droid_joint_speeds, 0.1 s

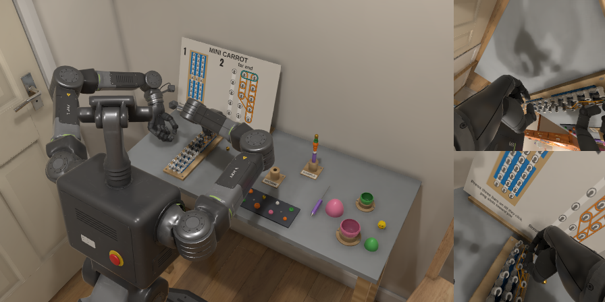R joints 103 1 -95 79 53 -78 83, 592 99 34, 6 0 -100, 100 1 6, 0, tips 18 40 105, 18 57 108, 6 43 73, -10 41 65, -21 39 59. L joints -56 135 47 83 153 -81 107, 479 187 61, -25 -93 -28, 38 -36 85, 1, tips 18 -35 106, 18 -59 108, 6 -43 74, -10 -40 66, -22 -39 59. Torso joints 167. Base. Camera -419 -680 1132, 59 42 -69, 54 -84 -5

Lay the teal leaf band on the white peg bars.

[-0.01, -0.04, 0.07, -0.14, 0.16, -0.04, -0.09, 0.94, 0.002, -0.014, -0.001, -0.001, 0.011, -0.002, 0.000, 0.000, 0.000, 0.000, 0.000, 0.000, 0.000, 0.000, 0.000, 0.00, 0.00, 0.00, -0.01, 0.00, 0.00, 0.00, 0.99, 0.000, 0.000, 0.000, 0.000, 0.000, 0.000, 0.000, 0.000, 0.000, 0.000, 0.000, 0.000, 0.000, 0.000, 0.000, 0.000, 0.000, 0.000, 0.00]
